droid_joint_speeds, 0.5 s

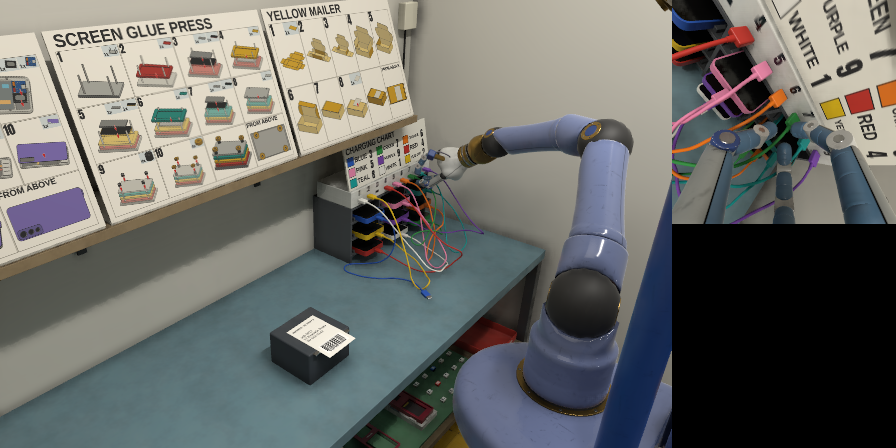R joints 78 54 52 78 7 24 -1, 632 -413 185, 82 0 -58, 30 -86 41, 20, tips 0 -18 147, 15 9 147, -15 9 147. Torso joints 460. Base. Camera -129 827 759, 59 -67 -45, -75 -66 0

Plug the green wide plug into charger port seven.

[-0.06, 0.06, -0.05, -0.34, -0.01, 0.26, 0.01, 0.88, 0.000, 0.004, 0.000, -0.002, -0.002, 0.001, 0.002, -0.002, 0.000, 0.000, 0.000, 0.000, 0.000]
